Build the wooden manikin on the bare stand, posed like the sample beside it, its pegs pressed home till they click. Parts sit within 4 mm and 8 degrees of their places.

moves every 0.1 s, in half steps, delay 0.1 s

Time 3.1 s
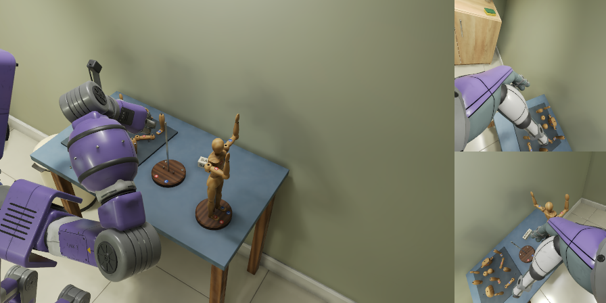C546 R448666440466565568592537511096t515488623i521606624m504606625r487607622e466667347 L349660493577550539559464428096t515512623i521394624m504394625r487393622e262648425

hold
Lm500502500
Li498500500m500519499r500511501
Li496500500m500544485r500542494
Li495500500m502555462r502563467
Lm502541456r503551448
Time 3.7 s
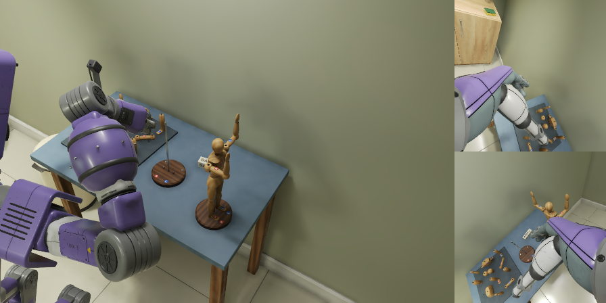C546 R448666440466565568592537511096t515488623i521606624m504606625r487607622e466667347 L349660493577550539559464428080t515512623i517394624m504439609r488437613e262648425

Li498500500m502517469r503523456
hold
Lm500501494r500500492
Lm500500496
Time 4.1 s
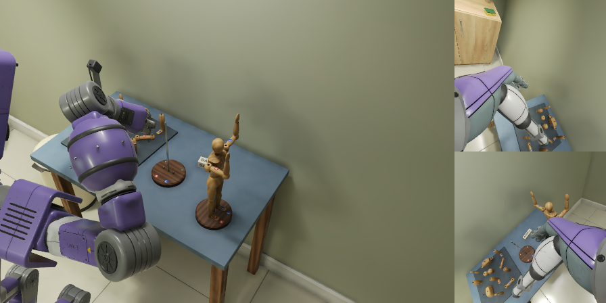C546 R448666440466565568592537511096t515488623i521606624m504606625r487607622e466667347 L349660493577550539559464428072t515512623i516395624m506456578r490460570e262648425

B501498500
B504492500
B508484500
Lr500499499 B513477500
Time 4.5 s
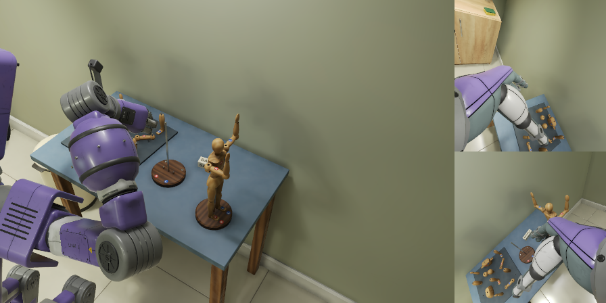C546 R450666441466565568592537511096t515488623i521606624m504606625r487607622e467667347 L351660494578550539559464428072t515512623i515394624m506456575r490460567e264648425

B515472500
B517469499
B517468499
B517468500
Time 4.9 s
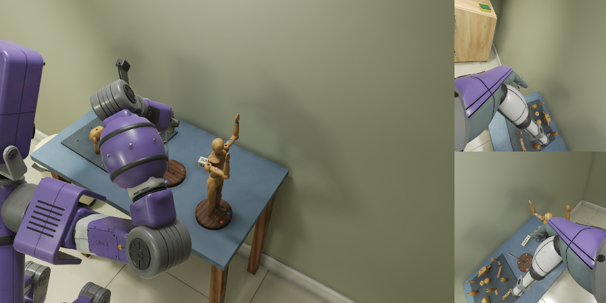C546 R464666443466565568592537511096t515488623i521606624m504606625r487607622e480667349 L365660496578550539559464428072t515512623i515394624m506456575r490459566e276648427

B515471500
B513476500
B509483500
B505491500
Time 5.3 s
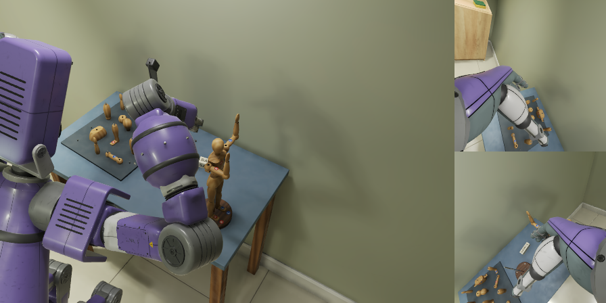C546 R478666445466565568592538511096t515488623i521606624m504606625r487607622e495667352 L379660498577550539559464428072t515512623i515394624m506456575r490459566e292648430

hold
hold
hold
hold
